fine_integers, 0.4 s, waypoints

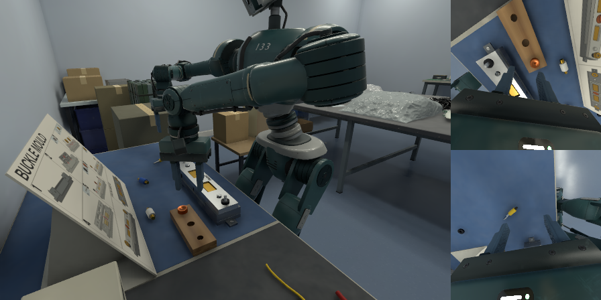R 328 -269 934, 0 0 -100, -100 1 0, 70. L 416 156 900, 0 1 -100, 77 -64 -1, 44. Base. Camera 590 645 1188, -46 -81 -36, -86 50 -3
32753,-26887,93396,-22137,22276,6,6973,41602,15598,89977,-28415,-13239,28,4442,0,0,0

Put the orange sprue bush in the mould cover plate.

32760,-26869,93381,-22135,22285,-8,6974,43789,14312,89553,-28447,-13238,-40,4442,-9,-16,2
